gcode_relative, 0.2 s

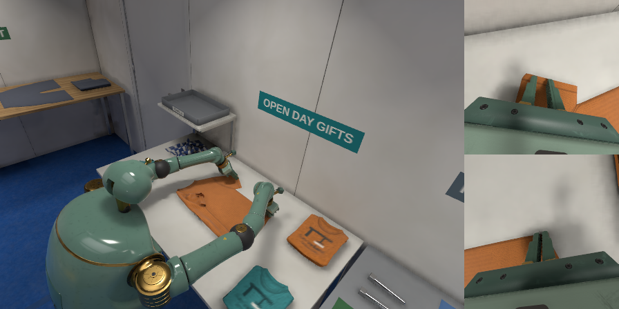R 772 -134 17, 34 1 -94, 4 -100 0, 5. L 830 183 24, 55 -28 -78, -45 -89 1, 20. Base. Camera -9 -687 997, 56 61 -56, 76 -65 5

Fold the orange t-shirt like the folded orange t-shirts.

T1 G91 G1 X0.5 Y2.0 Z1.0 A0.0 B0.0 C0.0 S6.7
